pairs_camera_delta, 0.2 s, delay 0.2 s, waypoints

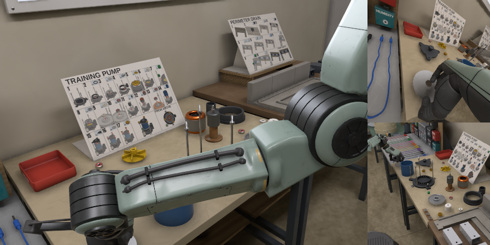R -158 274 608, -8 92 38, -2 -38 92, 29, tips 22 23 128, 22 90 130, 8 52 90, -13 48 80. Base. Camera 516, -6 -91 -40

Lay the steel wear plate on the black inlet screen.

position x=+0 y=+14 z=+7 grip=+1 thumb thumb_x=-1 thumb_y=+0 thumb_z=+0 index index_x=+0 index_y=+0 index_z=+0 middle middle_x=+1 middle_y=+0 middle_z=+0 ring ring_x=+0 ring_y=+0 ring_z=+0 | base forward=+0 left=+0 turn_left=+0.0
